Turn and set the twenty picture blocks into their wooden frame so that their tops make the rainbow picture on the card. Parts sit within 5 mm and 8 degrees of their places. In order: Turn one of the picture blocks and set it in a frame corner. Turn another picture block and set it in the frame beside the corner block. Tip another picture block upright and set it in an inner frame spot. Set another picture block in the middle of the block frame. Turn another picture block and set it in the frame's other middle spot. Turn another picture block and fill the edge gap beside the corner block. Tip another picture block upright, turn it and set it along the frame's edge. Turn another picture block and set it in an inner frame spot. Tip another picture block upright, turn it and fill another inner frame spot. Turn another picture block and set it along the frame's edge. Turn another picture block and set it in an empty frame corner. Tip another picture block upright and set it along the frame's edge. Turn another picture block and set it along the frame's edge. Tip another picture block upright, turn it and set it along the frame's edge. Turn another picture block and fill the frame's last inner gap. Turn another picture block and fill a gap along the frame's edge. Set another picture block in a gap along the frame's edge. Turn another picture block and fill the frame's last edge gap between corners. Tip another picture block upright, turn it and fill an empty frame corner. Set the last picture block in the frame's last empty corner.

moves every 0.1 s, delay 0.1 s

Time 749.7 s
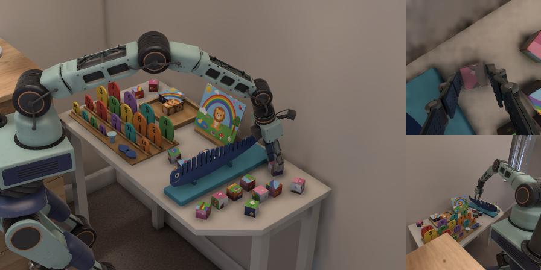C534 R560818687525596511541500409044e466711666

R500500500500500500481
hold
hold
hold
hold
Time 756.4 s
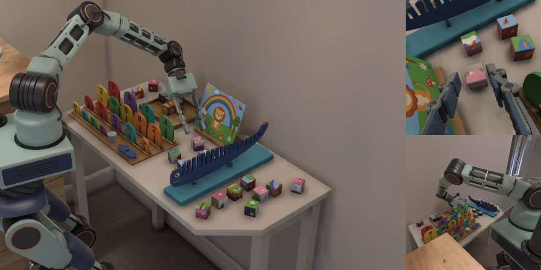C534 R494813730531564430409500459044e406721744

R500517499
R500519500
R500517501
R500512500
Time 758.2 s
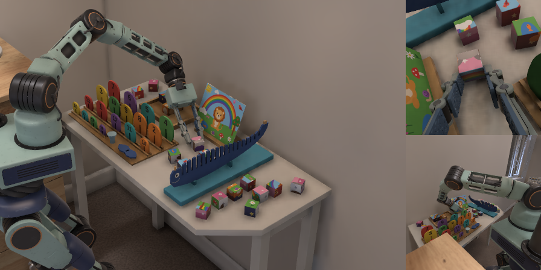C534 R494823730531564430409500459035e408728745

R500489500505498503500
R499479499512496506500
R498472498518494509500
R498469498523492512500
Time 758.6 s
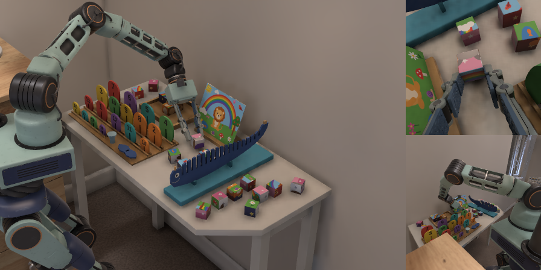C534 R494818730531572437410500456035e408718743

R499470498525491515500
R500476498525491517500
R500484498525491518500
R500492498525490519500
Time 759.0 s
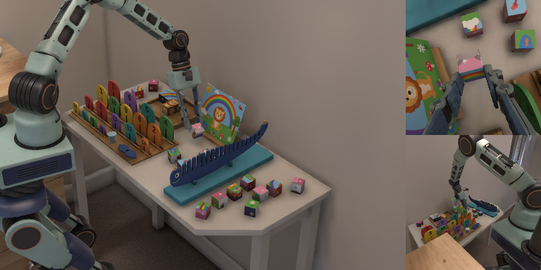C534 R494806729519594471417500444035e415687723

R501496498524490519500
R502499499523490520500
R502501500523490521500
R503502499523491523500
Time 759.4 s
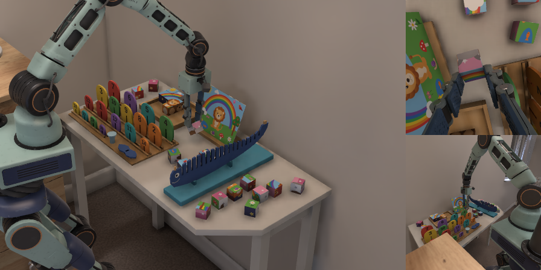C534 R494804728494600506426499432035e434679700

R503502500522491523500
R502503500519491522500
R501503500516492519500
R501503500511495514500
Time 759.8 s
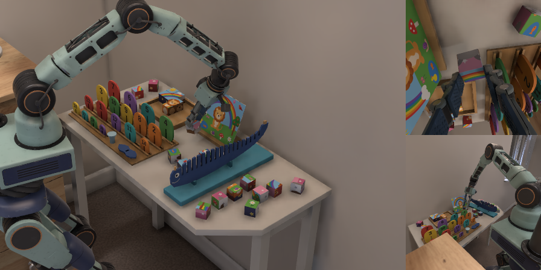C534 R495804728461586531437499422035e454693685

R500502499506497508500
hold
hold
hold
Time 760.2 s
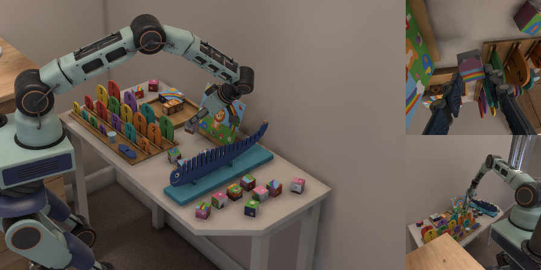C534 R495805727447576538442500419035e461704681

hold
R499506500500501500500
R499512500
R499518500
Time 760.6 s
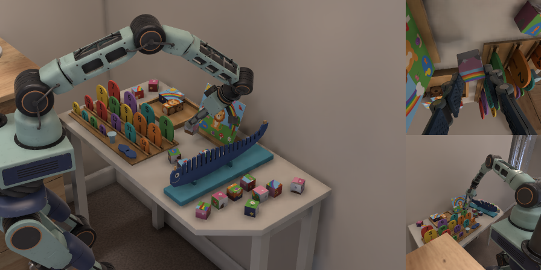C534 R495807727448576538441500419035e461704681

R500520500
R500521500
R500519500
R500513500
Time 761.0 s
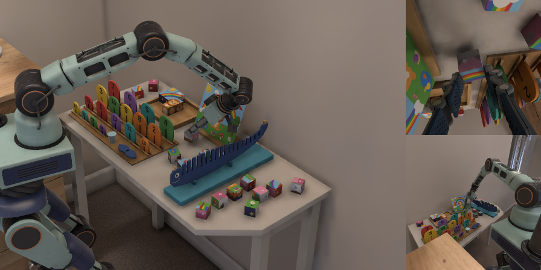C534 R495815727448576538441500419035e463709682

R500507500
hold
hold
hold
R500500500500500500510
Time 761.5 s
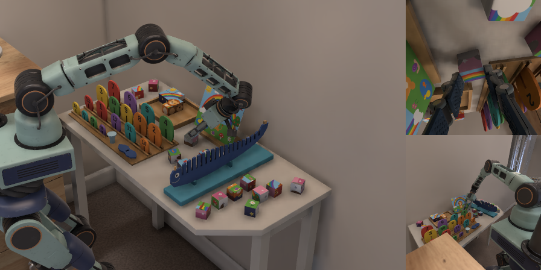C534 R495818727448576538441500419035e463712682

R500500500500500500509
hold
hold
R500498500499500499500
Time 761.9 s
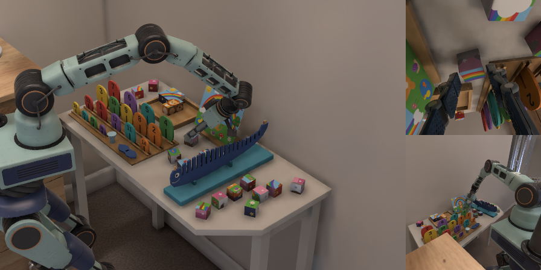C534 R495818727448576538441500419044e463712682

R500494500498500497500
R498489501494500493500
R498486502489500486500
R497487503485500480500
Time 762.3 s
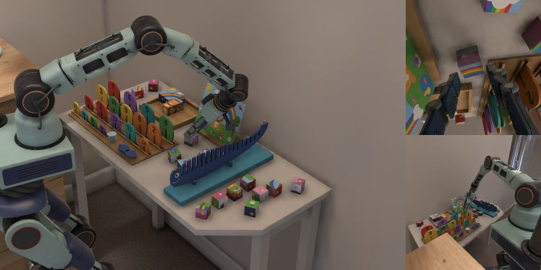C534 R494815728454583533441499420044e461706684

R496492503482500476500
R496497503482499476500
R497499503483499478500
R498499501487500482500
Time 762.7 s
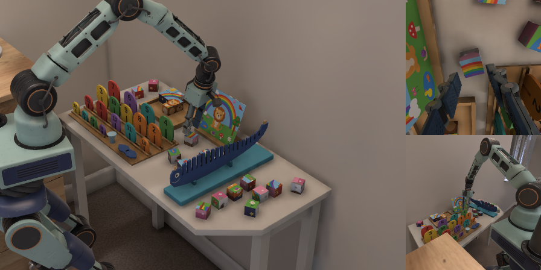C534 R493812729486598511441500419044e443686696

R499499501492500489500
R500500500496500495500
hold
hold
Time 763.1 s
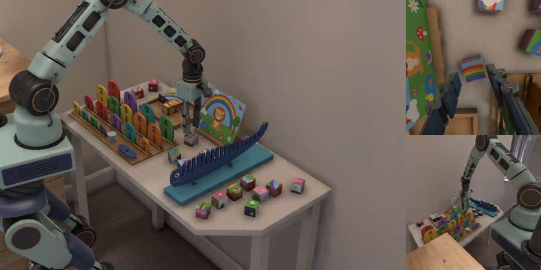C534 R493811729500600500441500420044e433682704

hold
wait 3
R499501500
hold
hold
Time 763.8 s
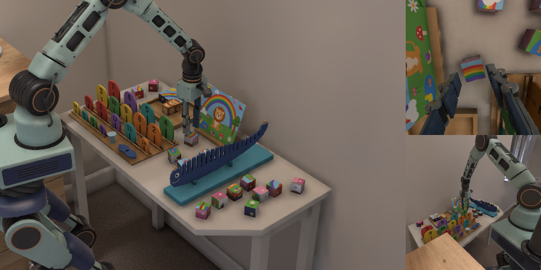C534 R492812729500600500441500419044e433682705

hold
R501505500
R501510500
R500512500
R500510500
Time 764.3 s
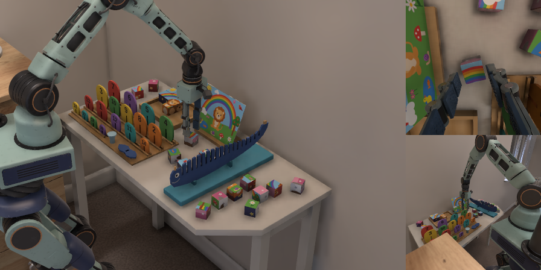C534 R493814729500600500441500419044e434683705

R500508500
R500505500
hold
R500500500
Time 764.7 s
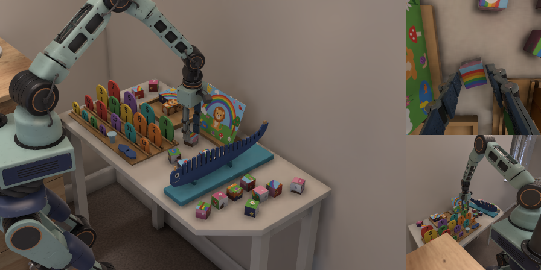C534 R493817729500600500441500419044e435685706

R500500500500500500481
hold
R500500500
hold
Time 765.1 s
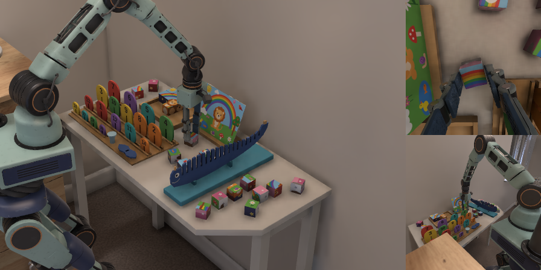C534 R493817729500600500441500419035e435685706

hold
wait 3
R500499500
hold
hold
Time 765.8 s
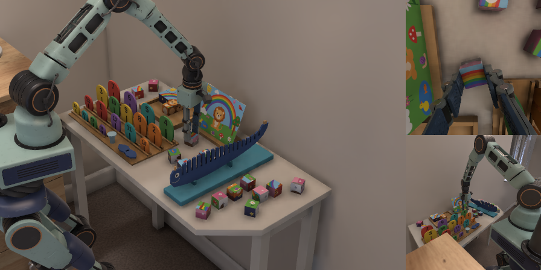C534 R493817729500600500441500419035e435685706

hold
R498495503500498500500
R496489507500494500500
R490480518500485500500
R484474528500476500500
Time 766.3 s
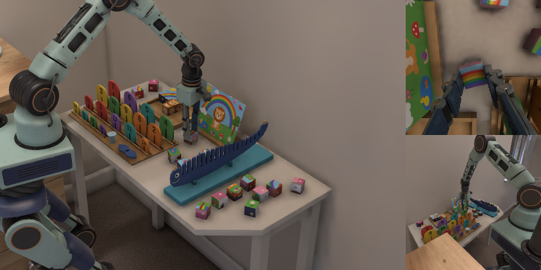C534 R492815731500600500444500417035e434684706

R482476538500470500500
R483482545500466500500
R488491552500464500500
R493497557500463501500
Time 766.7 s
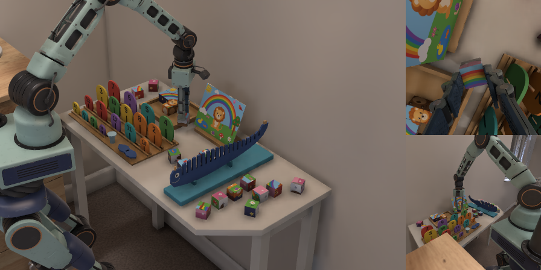C534 R485805746500600500483500401035e428680707

R500501562500464501500
R505501564501465500500
R507501561502468500500
R509500555502473500500
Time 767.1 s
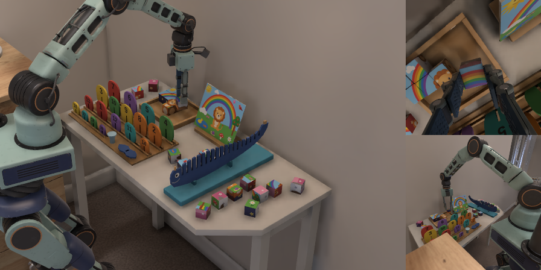C534 R484805773499600499538499407035e431693717

R508500537501482499500
R505500519501491499500
R502499508
R501499502501499500500
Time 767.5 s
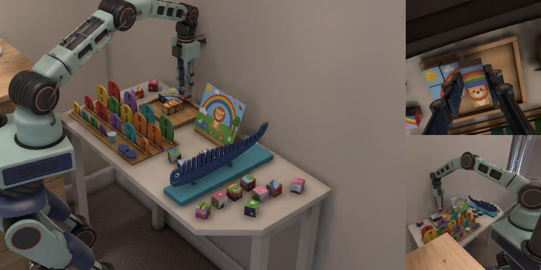C534 R486805789500600499563499422035e434708725

hold
hold
R501505501
R500510502
